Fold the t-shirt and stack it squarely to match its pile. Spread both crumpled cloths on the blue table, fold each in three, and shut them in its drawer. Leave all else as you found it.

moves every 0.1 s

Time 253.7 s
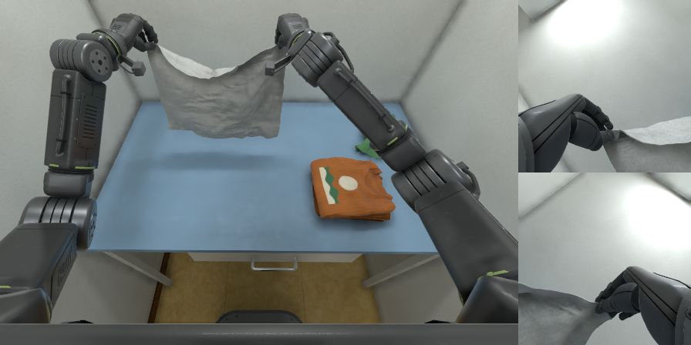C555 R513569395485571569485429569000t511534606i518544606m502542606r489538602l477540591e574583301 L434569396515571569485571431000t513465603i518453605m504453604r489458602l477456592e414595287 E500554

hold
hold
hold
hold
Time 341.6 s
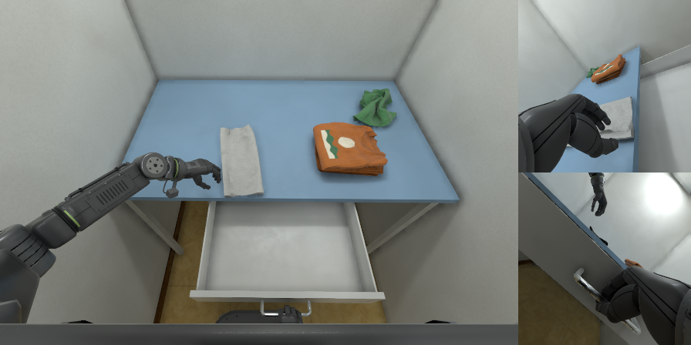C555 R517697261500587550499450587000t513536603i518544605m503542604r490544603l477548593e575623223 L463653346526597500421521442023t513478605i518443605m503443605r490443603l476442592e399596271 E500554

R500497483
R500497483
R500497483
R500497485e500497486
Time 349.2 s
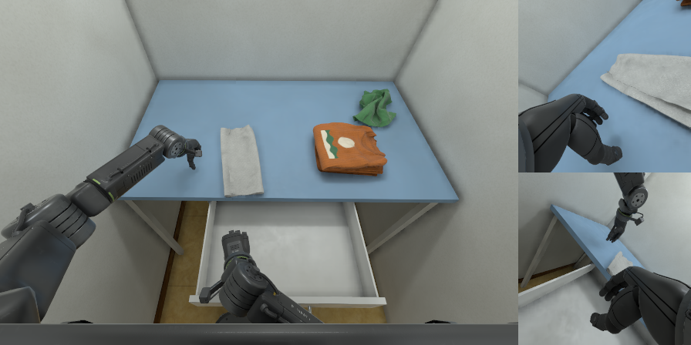C555 R481657296497599514473486595029t513519604i517560606m504560605r490560603l477562592e555627228 L445657373502600492492493401047t513490604i518431605m503431605r490432603l477429592e411595286 E500554

R478497526495496500500 L497501503499493502500
R481498523496497500500 L497500502499494502500
R485499518497497500500 L498500501
R488499514 L499500501500497501500
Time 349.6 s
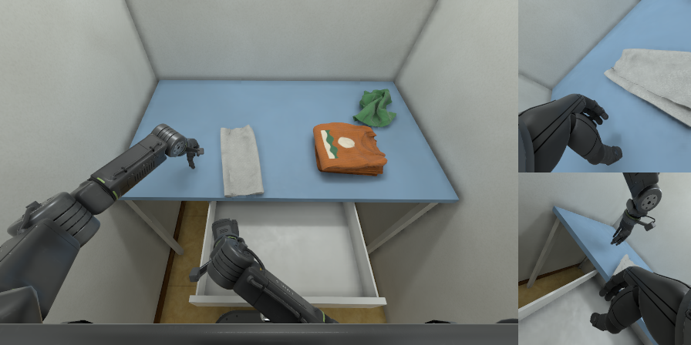C555 R475656303497600509470491595029t513519604i517560606m504560605r490560603l477562592e547627236 L444657374500600491498491400047t513490604i518431605m503431605r490432603l477429592e413595287 E500554

R493499509 L500500500500498501500
hold
hold
R500499499
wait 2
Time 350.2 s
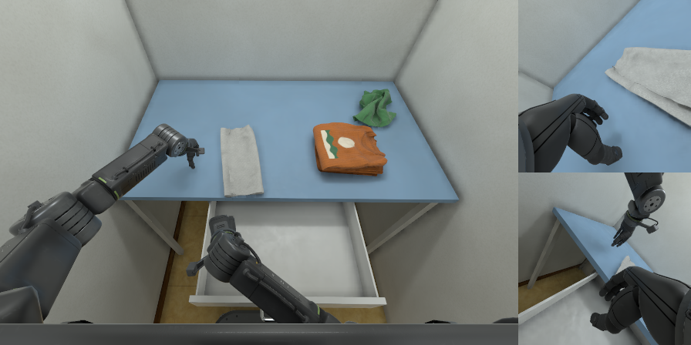C555 R473656305497600508470491595029t513519604i517560606m504560605r490560603l477562592e545627239 L443657374500600491500491400047t513490604i518431605m503431605r490432603l477429592e413595287 E500554

B503501497
B511504489
B524509478
B537513467
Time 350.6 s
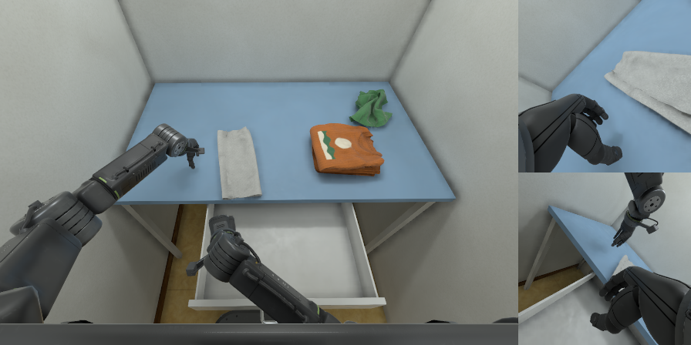C554 R473656306497600509470491595029t513519604i517560606m504560605r490560603l477562592e544627242 L443657375500600492500492400047t513490604i518431605m503431605r490432603l477429592e413595291 E500555

B547515459
B552516453
B554517451
B551517453
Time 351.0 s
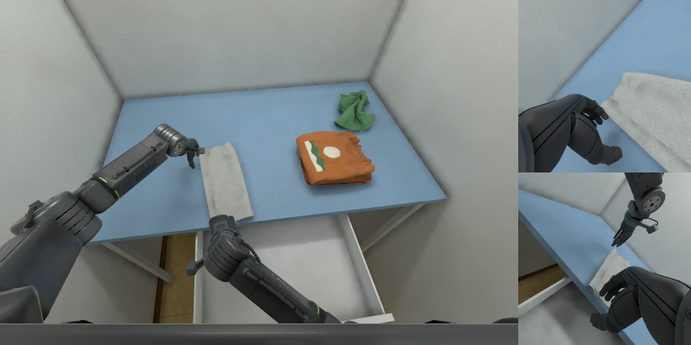C555 R473656305497600508470491595029t513519604i517560606m504560605r490560603l477562592e545627238 L444658374500600491500491400047t513490604i518431605m503431605r490432603l477429592e414595286 E500554

B545515459
B536512467
B525508478
B511504490
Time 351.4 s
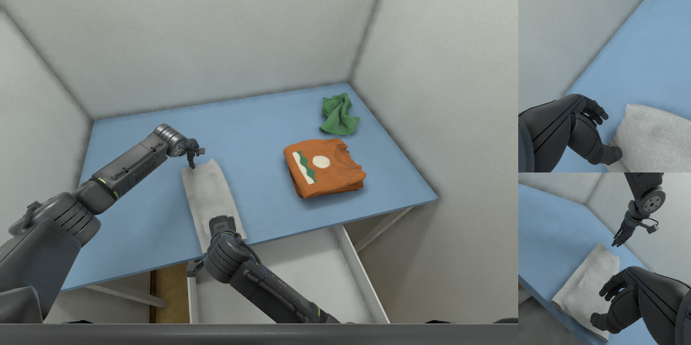C555 R473656304497600508470491595029t513519604i517560606m504560605r490560603l477562592e546627237 L444658373500600491500491400047t513490604i518431605m503431605r490432603l477429592e414595285 E500554

hold
hold
hold
hold
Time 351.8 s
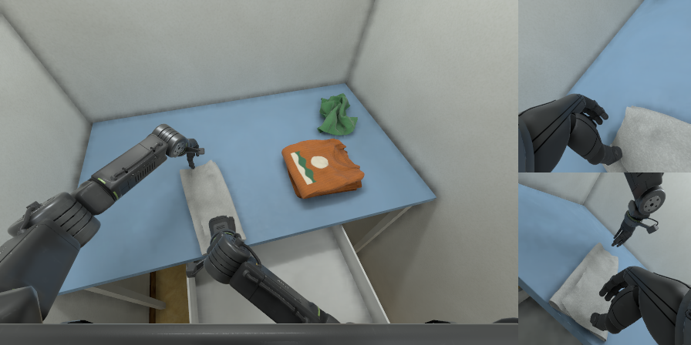C555 R473656305497600509470491595029t513519604i517560606m504560605r490560603l477562592e545627240 L443657374500600492500492400047t513490604i518431605m503431605r490432603l477429592e413595288 E500555

hold
hold
hold
hold
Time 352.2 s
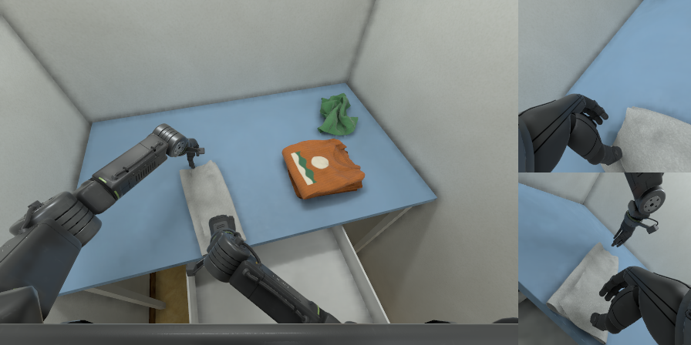C555 R473656305497600508470491595029t513519604i517560606m504560605r490560603l477562592e545627238 L444658374500600491500491400047t513490604i518431605m503431605r490432603l477429592e414595286 E500554

L501498498
hold
hold
R501503500t500495500i500505499m500505500r500505500l500505500 L501502500t500498500i500501500r500502500l500503500
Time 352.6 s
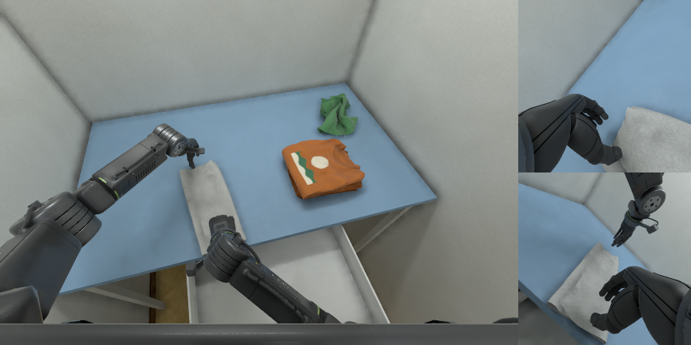C555 R473656305497600508470491595029t513519604i517560606m504560605r490560603l477562592e545627239 L443657374500600491500491400047t513490604i518431605m503431605r490432603l477429592e414595287 E500554

R501506500t500494500i500506499m500506500r500506500l500506500 L502506499500499500500t500493500i500503500m500501500
R500512501500499500500i500505500 L503511500t500497500i500502500m500502500l500501500
R500517502m500502500 L504515500499498500500t500497500i500502500m500501500l500501500
R500520503500498500500 L504518501499498500500t500493499i500504500m500503500
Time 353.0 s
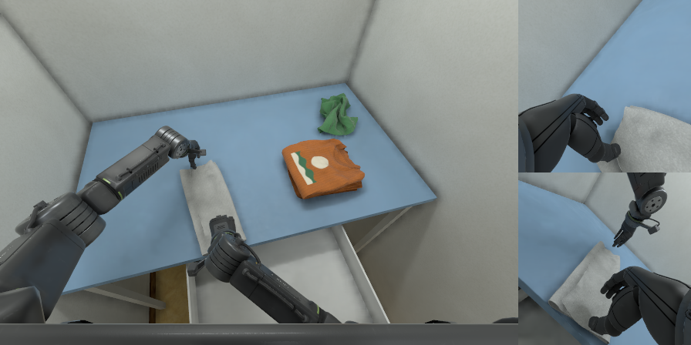C555 R473659306497600508469491595040t513513604i517565605m504566605r490566603l477568592e545627239 L444660374500600491501491400041t513486604i518433605m503432605r490433603l476432592e416596287 E500554

R500521503 L504519501499498500500t500501500i500501500m500502500
R500521503499498500500 L504519501500498500500
R500520503 L504518501500498500500
R500517502 L504515501500498500500
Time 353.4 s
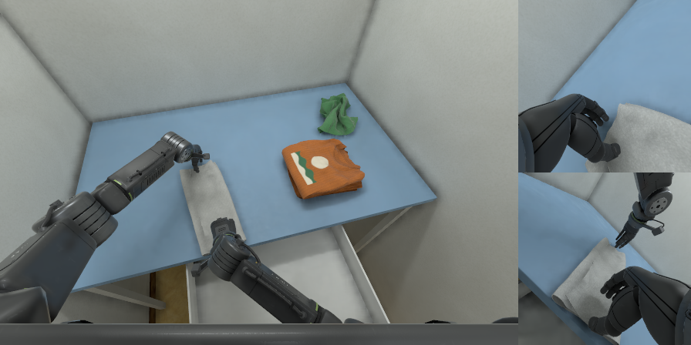C555 R472666307497600507467492594040t513513604i517565606m504566605r490566603l477568592e545627240 L445667375501599490503490401039t513486604i518435605m503434605r490433603l477432592e420598288 E500554

R501513502500499500500 L503512500
R501508501
L501503499
hold
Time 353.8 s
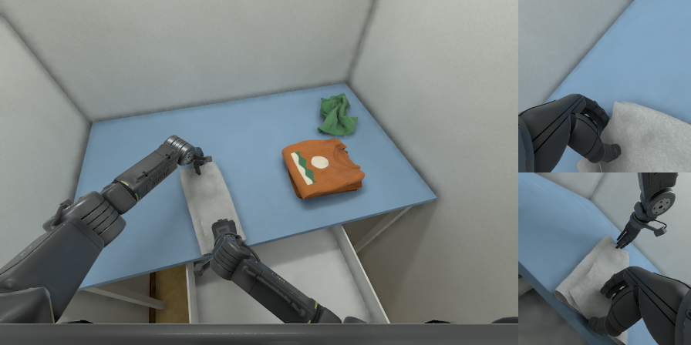C555 R472670307497600507466492594040t513513604i517565606m504566605r490566603l477568592e545627240 L445670375501599490504490401040t513487604i518434605m503434605r490433603l477432592e423599289 E500554

hold
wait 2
R500500499 L501500499
R500501499 L501502499
L501503498
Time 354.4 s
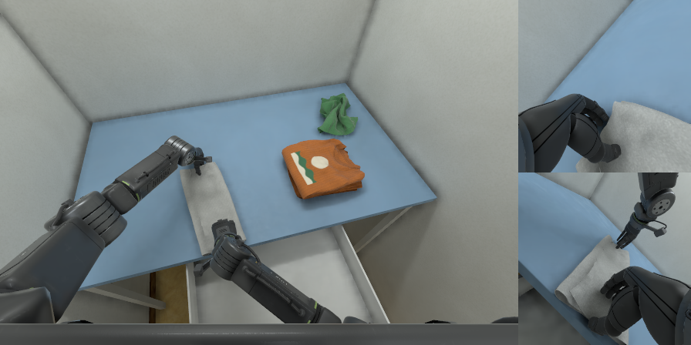C555 R472670308497600507466492594040t513513604i517565606m504566605r490566603l477568592e545627241 L445671375501599490504490401040t513487604i518434605m503434605r490433603l477432592e423599289 E500554

R501501499 L501504498
L501504498
R501501499 L501504498
hold
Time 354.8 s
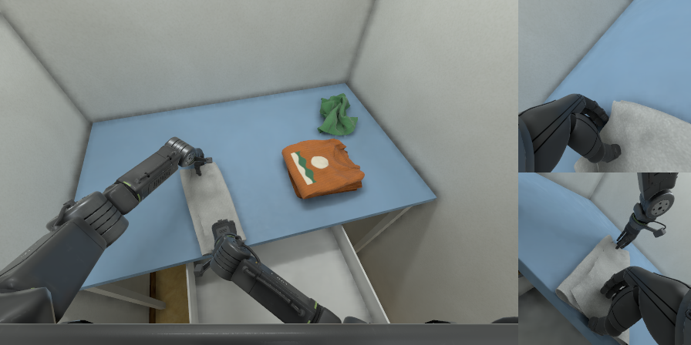C555 R472671308497600507466492594040t513513604i517565606m504566605r490566603l477568592e545627241 L446671376501600491504491401040t513487604i518435605m503435605r490433603l477432592e424599290 E500554

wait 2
Li500499501
R501500500 L500503498500500501500m501499501
R501501500 L500503497501500501500
L500503497
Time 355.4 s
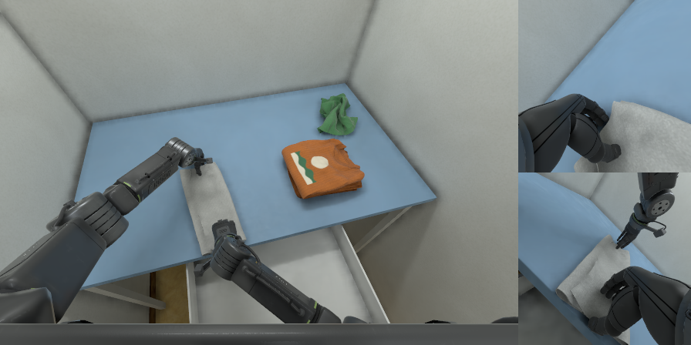C555 R472671308497600507466492594040t513513604i517565606m504566605r490566603l477568592e545627241 L446671376501600492504492400039t513487604i517435605m504435605r490433603l477432592e423599289 E500554

Li501498500
R500501500 Lm500499500
hold
Rt500500501
Li500498501
Lm499499501
hold
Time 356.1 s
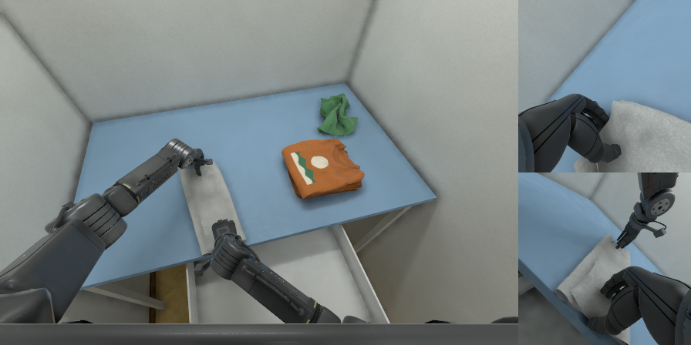C555 R472671308497600507466492594040t512513605i517565606m504566605r490566603l477568592e545627241 L445671376500600493504493400040t513487604i517435606m504434605r490433603l477432592e423600289 E500554

Rt500506500i500494500m500495500r500495500l500494500 L500502498t500495500i500505500m500505500r500505500l500504500
R500501501 L500502497i500506500
R500501502m500495500r500495500l500494500 L500502496m500506500r500506500
R499502503t500506500i500494500m500495500r500494500l500495500 L500502495t500496500i500507500m500505500r500506499l500504500
